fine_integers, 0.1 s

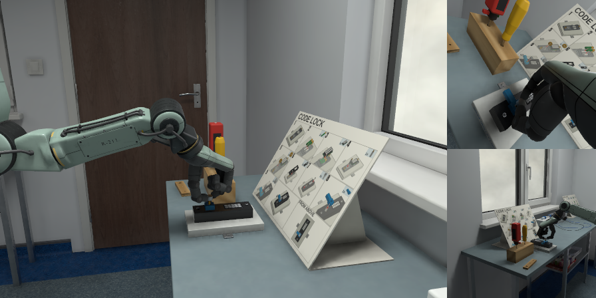R 554 -84 68, 2 1 -100, 98 20 2, 4, tips 22 39 129, 24 72 130, 8 53 78, -14 50 69. Base. Camera 193 -800 398, 47 85 -24, 87 -49 -1
55397,-8424,6793,19892,24252,333,429,2201,3901,12855,2409,7163,13006,829,5315,7792,-1350,5045,6923,0,0,0

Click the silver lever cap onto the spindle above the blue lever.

55324,-8489,6564,19871,24296,298,59,2242,4265,12735,2500,6944,12897,828,5277,7851,-1348,5048,6914,5,0,-7
